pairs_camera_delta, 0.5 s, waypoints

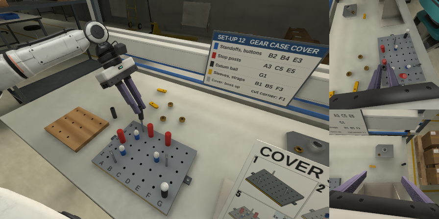R 446 48 227, 19 55 81, 77 43 -47, 128. L -91 -5 520, 42 81 41, -51 58 -64, 19. Base. Camera 497, 0 -74 -67

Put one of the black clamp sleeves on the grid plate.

R: position x=+0 y=+0 z=+0 | L: position x=+0 y=+6 z=+6 grip=-18 | base forward=+0 left=+0 turn_left=+0.0
